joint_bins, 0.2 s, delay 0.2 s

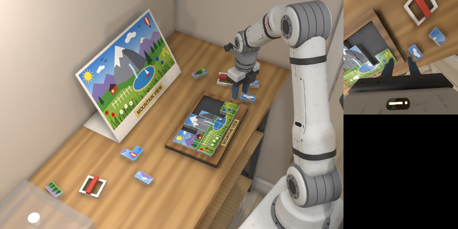R joints 34 26 112 0 42 -25, 462 -273 70, 0 1 -100, -17 -98 0, 39. Torso joints 493. Base. Camera -88 724 1136, 45 -52 -73, -75 -66 0

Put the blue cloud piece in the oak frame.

132 136 120 128 129 87 89 128 128 128 128
